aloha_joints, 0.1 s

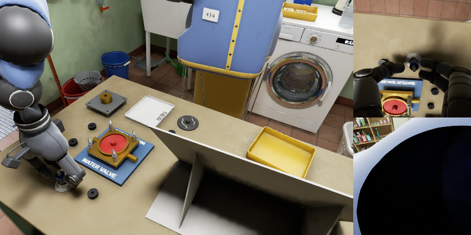R joints 116 28 -126 89 -68 23 -115, 862 -220 41, -1 0 -100, -12 -99 1, 31, tips 0 -28 159, 15 26 160, -15 27 160. Torso joints 581. Camera 1090 161 552, -71 -25 -66, -36 93 3
[2.030, 0.495, -2.205, 1.553, -1.185, 0.409, -2.014, 0.21, 0.000, -0.028, 0.159, 0.015, 0.026, 0.160, -0.015, 0.027, 0.160, 0.581]

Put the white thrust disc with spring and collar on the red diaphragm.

[1.997, 0.501, -2.206, 1.558, -1.161, 0.375, -2.005, 0.21, 0.000, -0.028, 0.159, 0.015, 0.026, 0.160, -0.015, 0.027, 0.160, 0.581]
